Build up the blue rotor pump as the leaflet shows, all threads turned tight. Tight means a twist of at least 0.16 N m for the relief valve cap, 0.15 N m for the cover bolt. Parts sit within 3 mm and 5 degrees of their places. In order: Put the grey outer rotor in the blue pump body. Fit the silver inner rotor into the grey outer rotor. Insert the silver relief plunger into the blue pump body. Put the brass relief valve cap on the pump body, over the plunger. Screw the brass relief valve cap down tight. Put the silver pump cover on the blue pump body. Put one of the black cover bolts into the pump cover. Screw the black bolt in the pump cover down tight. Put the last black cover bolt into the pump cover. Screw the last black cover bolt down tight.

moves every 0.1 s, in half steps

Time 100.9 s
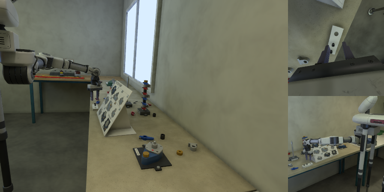C513 R399599596500600499434499425040e333520536

R499530542
R503522517
hold
R503504499
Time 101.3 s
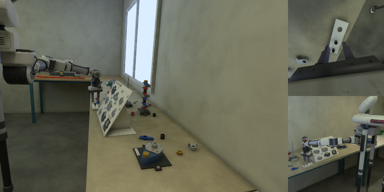C513 R399602600500600500434500424040e337524537

hold
hold
hold
R499518502500498500490
R499536502
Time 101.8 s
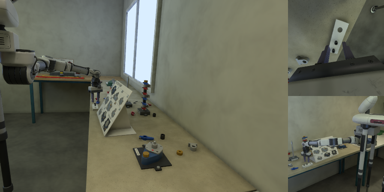C513 R399603599500600500435500424040e337525537

R499540502500498500500
R500526500
R500512500
hold
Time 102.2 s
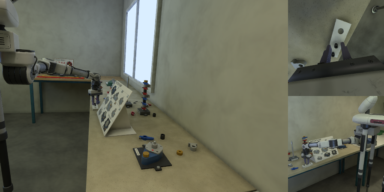C513 R399609600500600500435500424030e337528538

hold
hold
hold
R500500500500500500470
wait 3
